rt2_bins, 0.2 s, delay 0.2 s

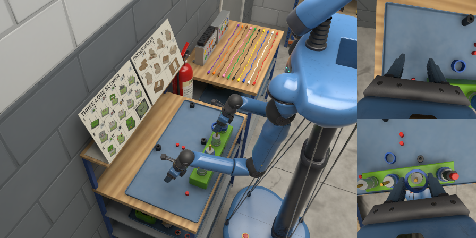R 390 -19 206, 35 1 -94, 4 -100 0, 57. L 513 329 127, 42 -4 -91, -8 -100 0, 58. Base. Camera 41 1214 1557, 30 -63 -71, -91 -41 -2

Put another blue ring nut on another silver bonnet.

0 127 128 127 129 127 128 116 128 128 128 128 128 128 97 128 128 128
